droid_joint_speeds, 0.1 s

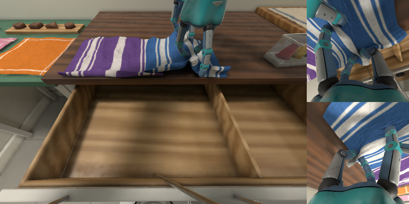R joints 67 17 -45 58 57 -98 -57, 559 -106 889, -2 1 -100, -18 98 1, 0, tips 0 -7 122, 78 0 121, 0 6 119, -77 0 121. L joints 88 2 -83 66 -92 78 2, 410 -103 888, 0 -1 -100, 19 -98 1, 0, tips 0 7 121, 76 0 122, 0 -5 118, -75 0 122. Torso joints 465. Base. Head -1 56. Camera 148 -1 1046, 56 -1 -83, -1 -100 0

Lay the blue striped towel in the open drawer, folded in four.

[0.08, 0.03, 0.05, 0.07, 0.05, -0.12, 0.04, 1.00, 0.000, 0.000, 0.000, 0.000, 0.000, 0.000, 0.000, 0.000, 0.000, 0.000, 0.000, 0.000, 0.09, 0.05, 0.07, 0.06, 0.07, 0.08, 0.02, 1.00, 0.000, 0.000, 0.000, 0.000, 0.000, 0.000, 0.000, 0.000, 0.000, 0.000, 0.000, 0.000, 0.000, 0.000, 0.000, 0.00, 0.00, 0.00]
